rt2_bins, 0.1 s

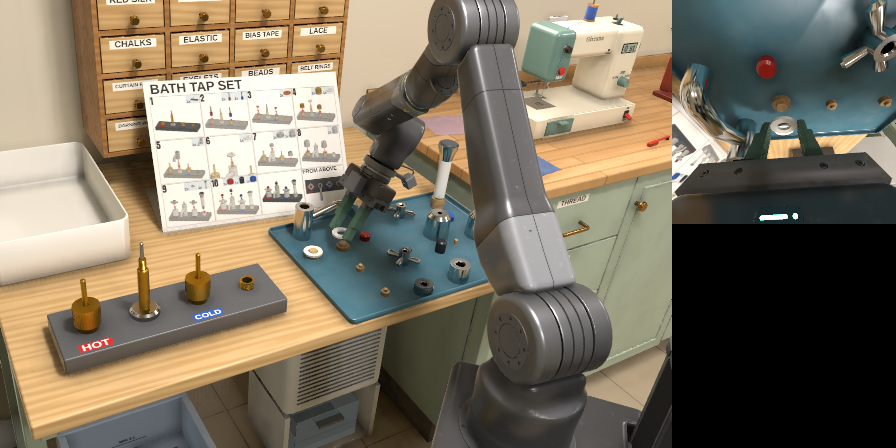R 442 -379 53, 32 39 -86, -77 64 0, 37. Camera 158 769 760, 22 -83 -51, -95 -30 9

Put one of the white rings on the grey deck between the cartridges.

0 135 141 138 128 128 138 185
